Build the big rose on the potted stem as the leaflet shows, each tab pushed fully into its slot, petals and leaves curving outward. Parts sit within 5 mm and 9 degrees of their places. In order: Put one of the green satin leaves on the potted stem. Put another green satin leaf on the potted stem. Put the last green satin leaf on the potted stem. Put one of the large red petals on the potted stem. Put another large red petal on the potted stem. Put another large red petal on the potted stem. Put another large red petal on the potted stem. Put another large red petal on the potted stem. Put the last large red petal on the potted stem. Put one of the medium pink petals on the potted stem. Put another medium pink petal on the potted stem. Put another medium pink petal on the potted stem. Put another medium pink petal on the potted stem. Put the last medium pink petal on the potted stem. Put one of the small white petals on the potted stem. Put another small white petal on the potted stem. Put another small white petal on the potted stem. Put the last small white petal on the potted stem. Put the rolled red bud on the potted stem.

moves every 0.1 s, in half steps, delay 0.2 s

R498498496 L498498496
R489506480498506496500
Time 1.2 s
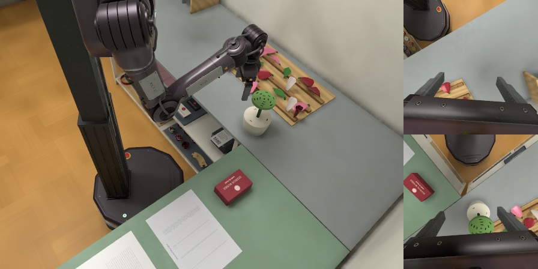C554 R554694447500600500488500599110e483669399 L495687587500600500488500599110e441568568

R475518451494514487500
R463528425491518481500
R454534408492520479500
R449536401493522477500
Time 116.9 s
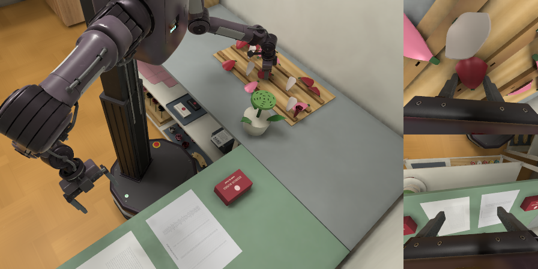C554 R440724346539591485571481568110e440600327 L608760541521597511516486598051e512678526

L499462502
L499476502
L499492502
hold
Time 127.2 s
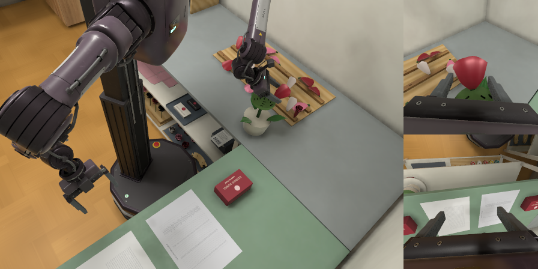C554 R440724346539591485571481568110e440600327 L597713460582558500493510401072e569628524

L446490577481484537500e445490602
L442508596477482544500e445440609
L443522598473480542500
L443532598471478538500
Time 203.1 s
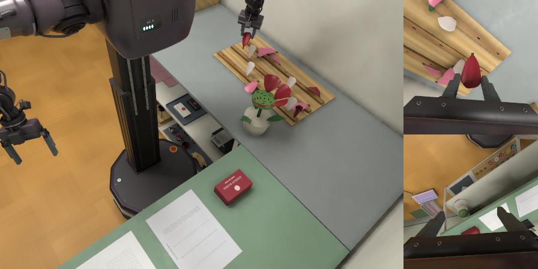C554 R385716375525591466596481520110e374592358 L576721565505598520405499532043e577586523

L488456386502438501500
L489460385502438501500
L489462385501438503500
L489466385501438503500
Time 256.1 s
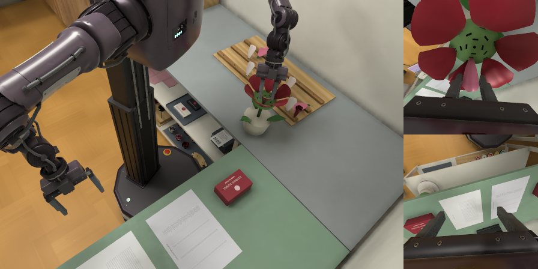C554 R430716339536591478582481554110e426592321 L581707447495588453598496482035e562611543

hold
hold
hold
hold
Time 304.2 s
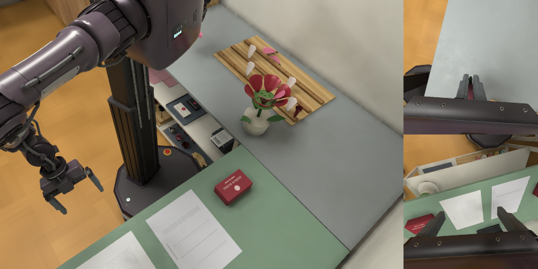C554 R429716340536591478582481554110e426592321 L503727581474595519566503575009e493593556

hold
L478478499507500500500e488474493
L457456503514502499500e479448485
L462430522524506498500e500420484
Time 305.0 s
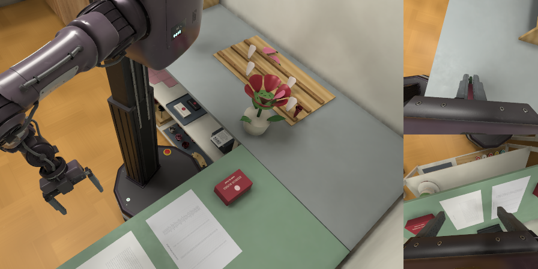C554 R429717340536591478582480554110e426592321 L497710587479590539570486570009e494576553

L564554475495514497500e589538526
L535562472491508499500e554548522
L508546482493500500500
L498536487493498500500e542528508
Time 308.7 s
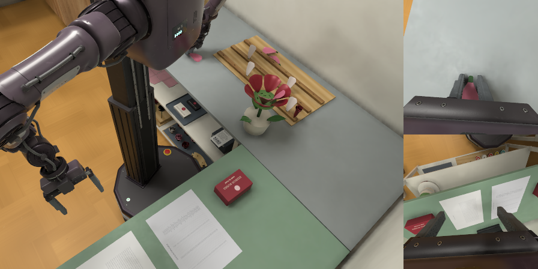C554 R430716340536591478582481554110e426592321 L504764580473594519566503575026e550632544

L539478460533500538540
L546482457539502544540e545538450
L548488458541502545540e542572427
L542498467536502537540
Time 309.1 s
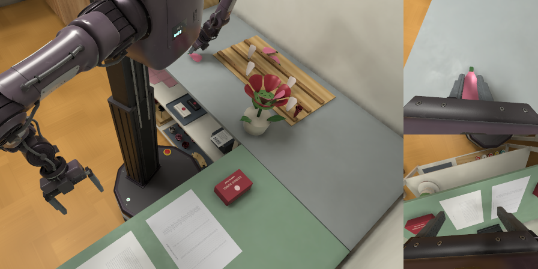C554 R429716340536591478582481554110e426592321 L510757575459585533566502576026e556625543

L526504476528500528540
L511504485515500514540
L500502496505500503540
L498500503502500501534
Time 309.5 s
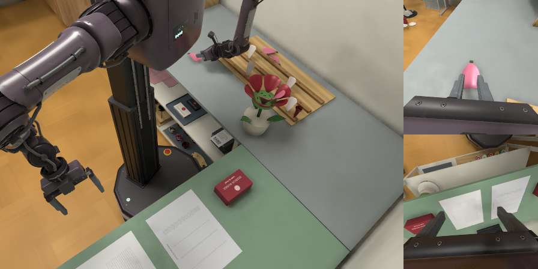C554 R430716340536591478582481554110e426592321 L519756568439559553566500575026e562641527

L499500502
hold
hold
hold
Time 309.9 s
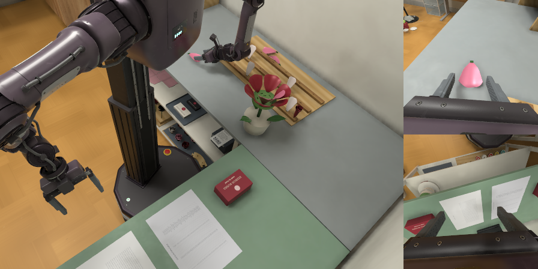C554 R429717340536591478582481554110e426592321 L519756567438557554566500575068e562643525

hold
hold
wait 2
L497500501
hold
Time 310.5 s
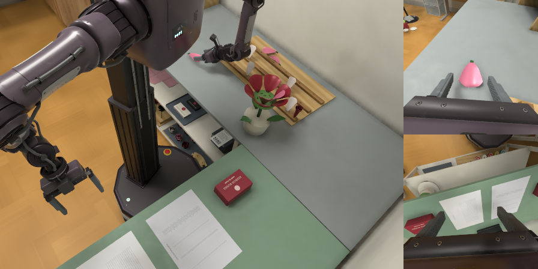C554 R430717340536591478582481554110e426592321 L519756567438557554566500575072e562643525

hold
L495514509498500499500
L491526516497502501500
L487528514497502501500
L489522510
L492518507
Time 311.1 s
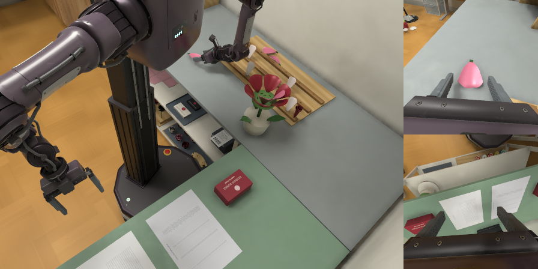C554 R430717340536591478582481554110e426592321 L518759568439557554566500575072e561646524

L495514504
L497506505
hold
hold
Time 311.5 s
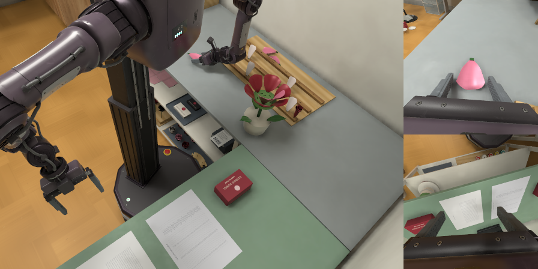C554 R430717340536591478582481554110e426592321 L516764570439558554567501575072e558650522

L498500499500500500463
hold
hold
hold
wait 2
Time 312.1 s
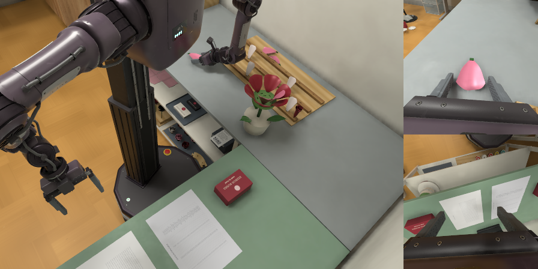C554 R430717340536591478582481554110e426592321 L516764570439558554567501575072e558650522

hold
hold
L499498502
L499488502
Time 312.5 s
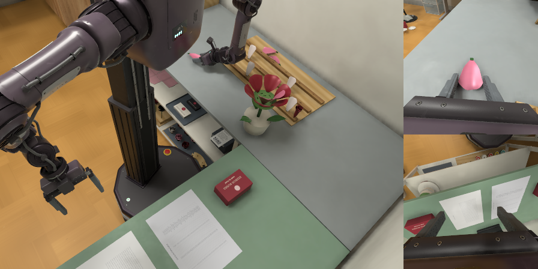C554 R430717340536591478582481554110e426592321 L516764570439558554567501575050e558650522

L499476502
L500466500
L500462500
L499476502
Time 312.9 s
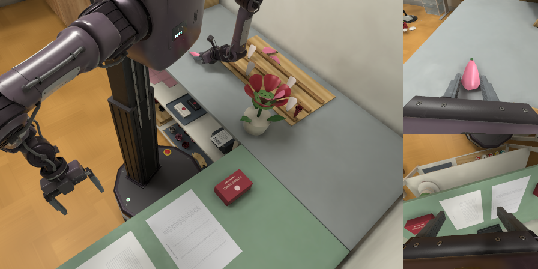C554 R430717340536591478582481554110e426592321 L516760570439558554567501574039e559647524

L496492502500498500495
hold
hold
L500500500
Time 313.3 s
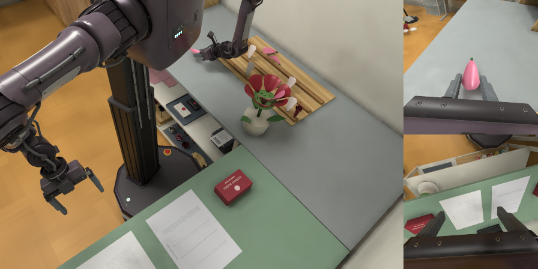C554 R430717340536591478582481554110e426592321 L516756570438558554566501575038e561642528

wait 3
L516468500495508501505
L537436496491516504500
L550420483485522505500
L559412470479530508500
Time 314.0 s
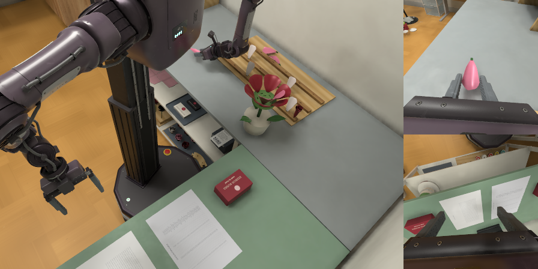C554 R430717340536591478582481554110e426592321 L518753570440558554568502573036e562639529

L564410458475536511500
L563412451473540510505
L563414444471544511500
L561418439471544511500
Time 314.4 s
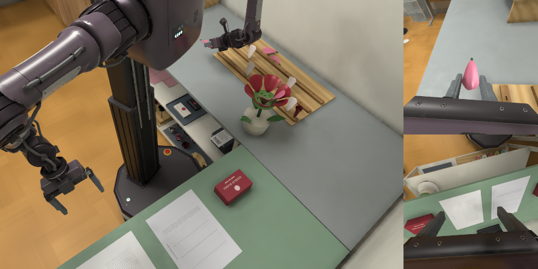C554 R430717340536591478582481554110e426592321 L531734563448564557582517555036e564618539

L560422433471546511500
L557430434472544512500
L539452453481530509500
L520476474490516506500
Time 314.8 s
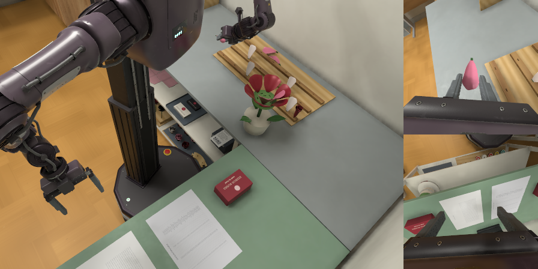C554 R430717340536591478582481554110e426592321 L545716549463573557593532519035e557604548

L512488484494510503500e500494500
L508488486495510501500
L508488486495510501500
L508488486494510503500
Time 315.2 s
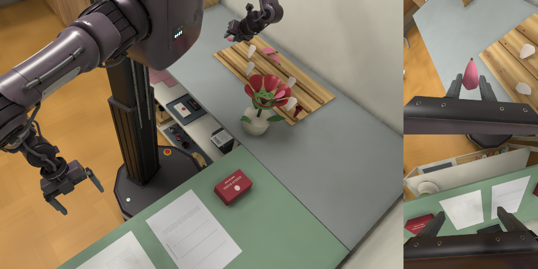C554 R430716340536591478582481554110e426592321 L551708542468578554593538500035e555601549

L508486486494508503500
L509486484495508501500
L509488484495508501500
L509488484496510502500
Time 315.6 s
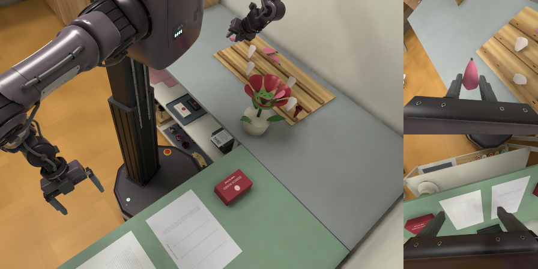C554 R430717340536591478582481554110e425592321 L553706538471580553592539491035e555599549

L511484481494512503500
Re502500501 L523468456484524507500e521464484
L541452426473538510500e524452479
L552440396464554514500e525450477
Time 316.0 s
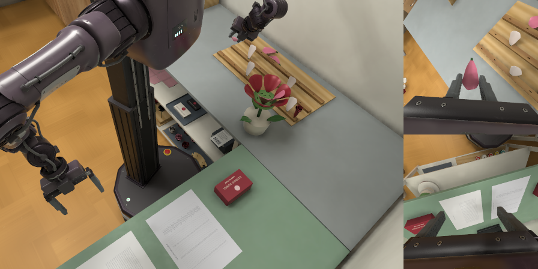C554 R430717340536591478582481554110e425592321 L555703534474582551590540482035e556596548

L553438381459560515500e519456479
L546450386461556515500e522464478
L542458388462554513500e530448464
L534468386462552513500e539424442
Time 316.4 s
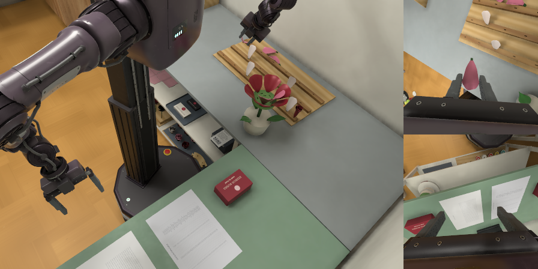C554 R430717340536591478582481554110e426592321 L564692515481590539573540445035e560588544

L528478380460552514500e537422429
L524492375460554514500e538452432
L520508375462552513500
L509532385466544510500
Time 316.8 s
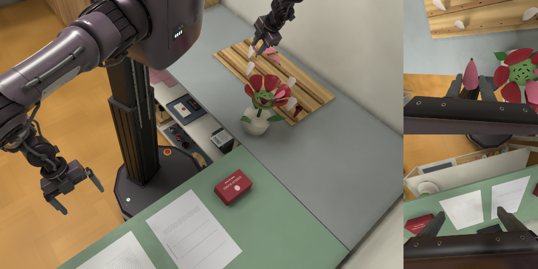C554 R430717340536591478582481554110e426592321 L572685490483596520539525411035e568573532

L503554400472536509500
L498564432481524505500
L496560463488510500500
L496538486494502499500
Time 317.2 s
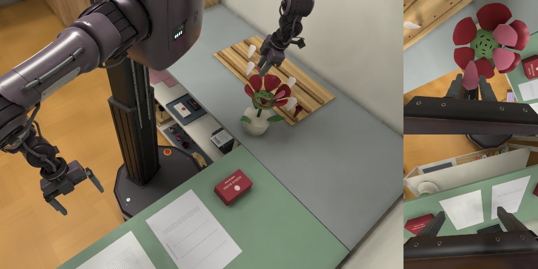C554 R430717340536591478582481554110e426592321 L573691464477597504503505400035e579573515

L500514500
hold
hold
hold
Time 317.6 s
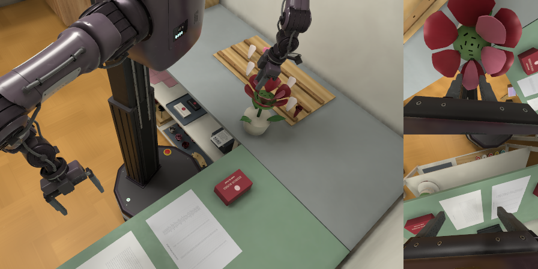C554 R430717340536591478582481554110e425592321 L572700458476597500498500400035e583577509

hold
hold
L502498504
hold
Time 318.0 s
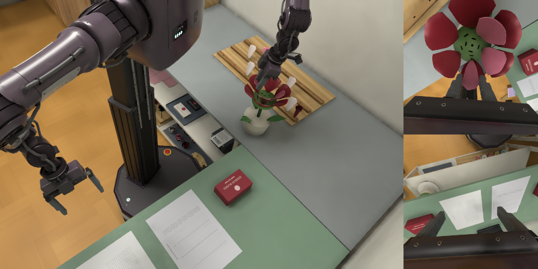C554 R430717340536591478582481554110e425592321 L572700458476597500498500400035e583577509

hold
hold
L500508504498502499500
L500516504
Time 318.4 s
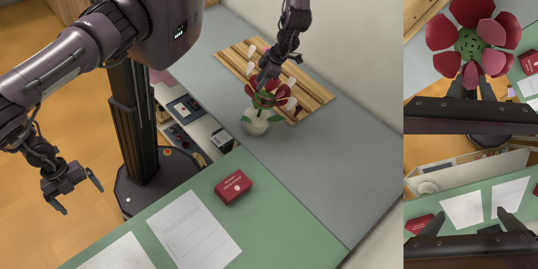C554 R430717340536591478582481554110e425592321 L573700459476597500498500400035e583577509

L500518504
L499516502
L499516502
L499516502
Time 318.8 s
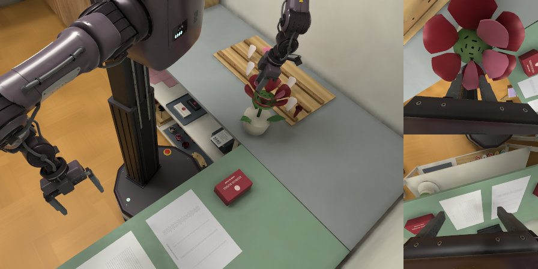C554 R430717340536591478582481554110e425592321 L573703459477597500497499400035e584578508

L499510502
hold
hold
hold
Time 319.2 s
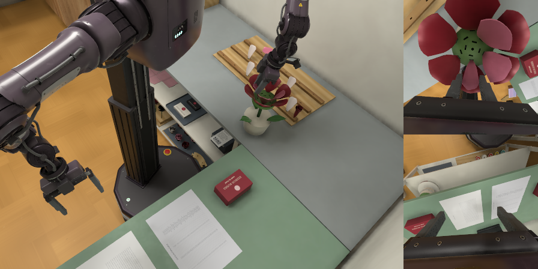C554 R430717340536591478582481554110e425592321 L573706459476597500497500400035e585580507

L496502507494502494490
L493502508488502488532
L493502505492500490500
hold
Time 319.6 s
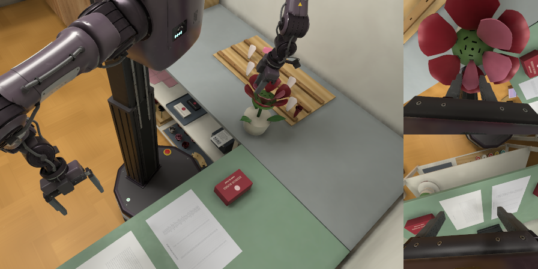C554 R430717340536591478582481554110e425592321 L572706459478598499497498400035e584580508

hold
hold
hold
L499494502
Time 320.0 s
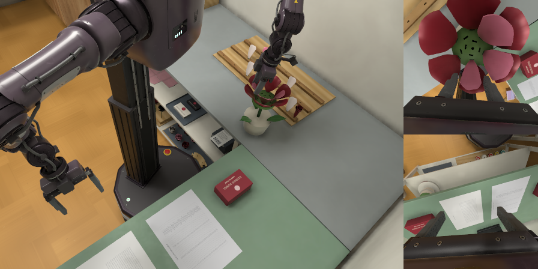C554 R430717340536591478582481554110e426592321 L572706460482598495497495400060e583580511

L501478503
L507462508
L514458536500496496500
L518464564503492490504
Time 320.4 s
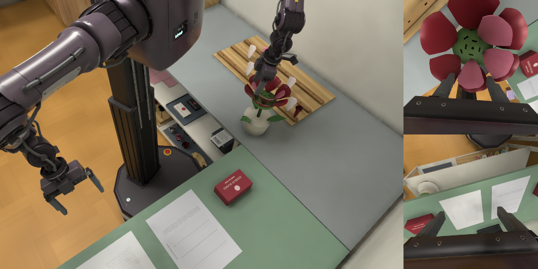C554 R430717340536591478582481554110e425592321 L572704460482598495496495400067e583579512

L523482580503490488500
L526496590503490488500
L525504591505490487500
L526512590505490487500e455484537
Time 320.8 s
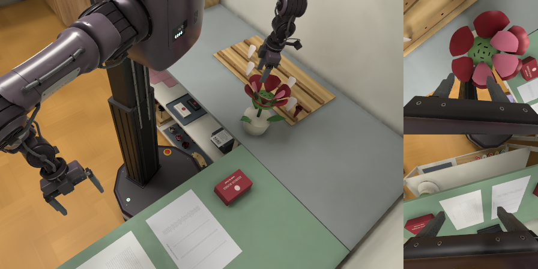C554 R430717340536591478582480554110e425592321 L576697471489599495501496400071e573577528

L528514591506490485500e471452506
L532516600507488483500e476448498
L533522610506486482500e478460499
L535526615504486481500e482474499
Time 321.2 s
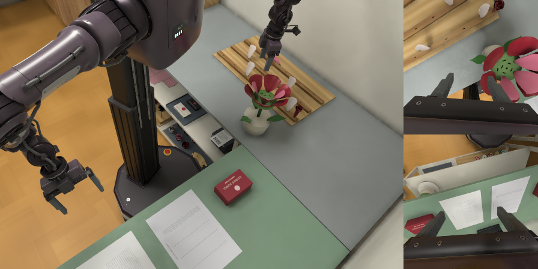C554 R430716340536591478582481554110e426592321 L583699491499600498509498400071e563574538

L535528615504488481500
L535530615506488482500
L534532612506486482500
L533536610506486482500
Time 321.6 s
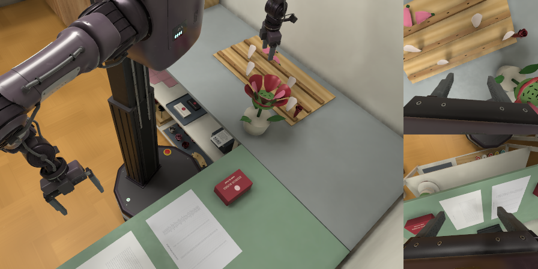C554 R430717340536591478582481554110e426592321 L591705515512599502519499402071e559568538

L533536610506486482500
L531536609504488481500
L531538609504488481500
L532542607506486482500
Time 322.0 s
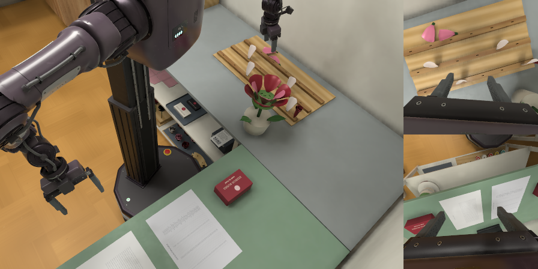C554 R430716340536591478582481554110e426592321 L600713540525597507529500404071e559574541

L533544605506486482500e503564515
L532544604506488482500
L530546603506488482500
L531548602503486483500
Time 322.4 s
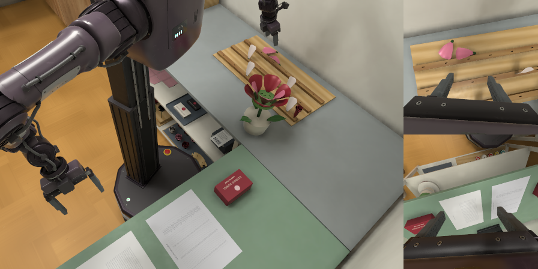C554 R430716340536591478582481554110e426592321 L608722563536592513538498408071e559587545

L528550599503486483500
L523546580504490486500
L516538556503492490500
L510522531
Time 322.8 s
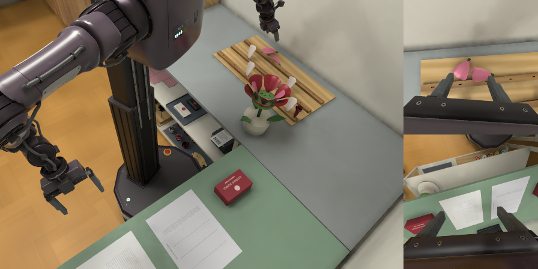C554 R430716340536591478582481554110e426592321 L615733587546587520547496412071e555607549

L502506508502498497500
hold
hold
hold
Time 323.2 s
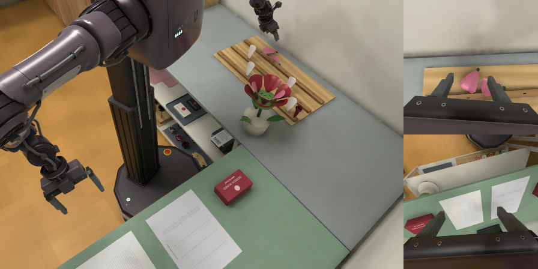C554 R430716340536591478582481554110e426592321 L618739595549584523549495413071e552619548

hold
hold
L497498498
hold
L497498498
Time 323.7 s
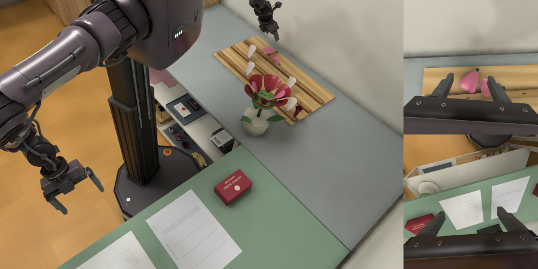C554 R430716340536591478582481554110e426592321 L618739595549584523549495413071e552619548

hold
hold
R498502499 L497502501
R498514499e503516499 L497512501e500514500
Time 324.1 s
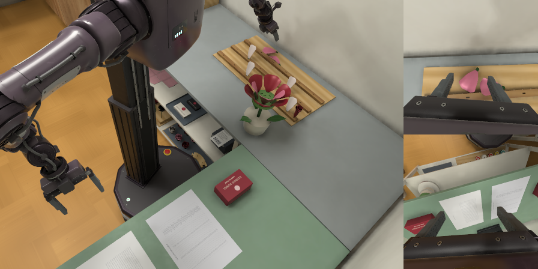C554 R430716340536591478582481554110e426592321 L618739594549584523549495413071e552618548

R497532501e503534499 L498528499e500530500
R497544501e497542501 L498542499e498544499
R498548499e495544501 L498548499e499552497
R498546499e497544501 L500544500e499548497
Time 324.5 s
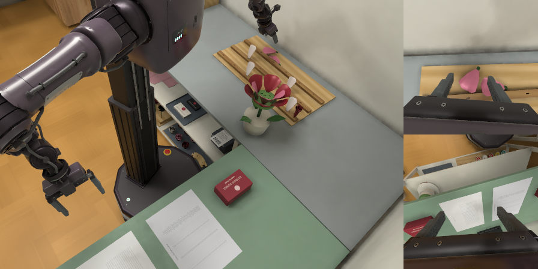C554 R430721340536591478582481554110e426596321 L617744594549584523549495413071e551622548

R497538501e500538500 L498536499e500538500
R498528499e505530499 L497526501e502524504
Re508518498
hold
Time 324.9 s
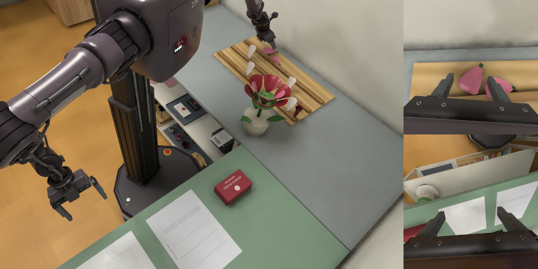C554 R430731340536591478582481554110e425605321 L617753594549584523549495413071e551632548

hold
L497500498
hold
hold
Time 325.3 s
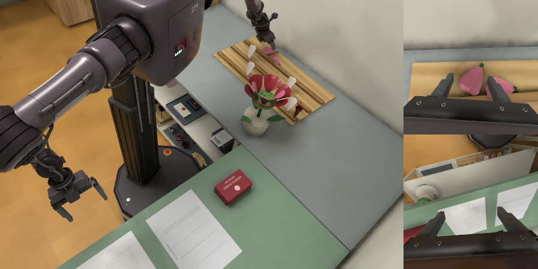C554 R430732340536591478582481554110e426607321 L618754594549584523549495413071e552633548

L499500497500498500500
hold
hold
L500500500
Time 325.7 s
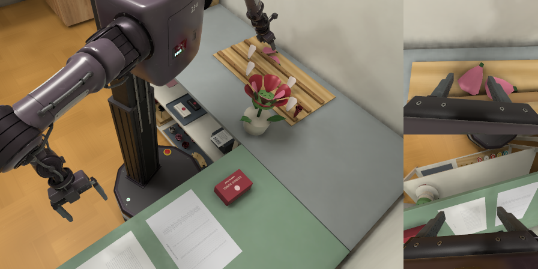C554 R430732340536591478582481554110e426607321 L618754594549584523550495414071e552633548

L503512502
L504526505503502499500
R499500502 L506528506
L505524503
